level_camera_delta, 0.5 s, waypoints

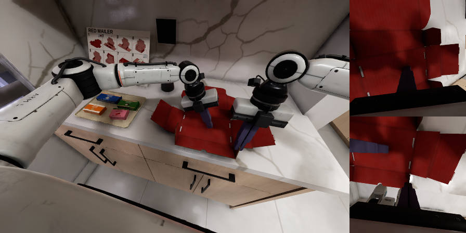R 222 366 197, -6 98 -19, 97 0 -26, 2. L 156 408 322, 45 89 -11, 86 -46 -23, 0. Base. Head 16 48. Camera 1345, 0 74 67, 100 0 0

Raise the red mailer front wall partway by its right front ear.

R513500548468501509501 L500510500500500501501 B500500500
